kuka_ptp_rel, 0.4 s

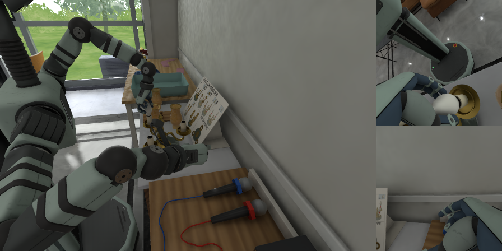R joints 135 106 73 111 57 -9 -29, 457 -419 287, 41 72 -57, 87 -49 1, 47, tips 12 -1 104, 12 79 105, 5 37 62, -9 34 55. L joints 145 -16 11 91 -27 -62 -132, 458 47 202, 38 5 -93, 92 12 38, 34, tips 13 -14 105, 20 -61 106, 5 -62 105, -9 -36 47. Torso joints 666. Base. Camera 229 -776 648, 42 72 -55, 87 -49 1

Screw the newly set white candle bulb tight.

R: PTP_REL {A1 0.02, A2 0.06, A3 0.07, A4 0.10, A5 0.07, A6 0.02, A7 0.03}
R: GRIP(46.6)
L: PTP_REL {A1 -0.48, A2 7.47, A3 6.31, A4 2.80, A5 10.18, A6 7.85, A7 30.00}
L: GRIP(45.8)
L: SET_thumb({thumb_x -0.1, thumb_y 6.4, thumb_z 0.0})
L: SET_index({index_x 0.3, index_y -7.9, index_z 0.2})
L: SET_middle({middle_x 0.0, middle_y -6.3, middle_z 0.1})
L: SET_ring({ring_x 0.0, ring_y 1.0, ring_z 3.1})
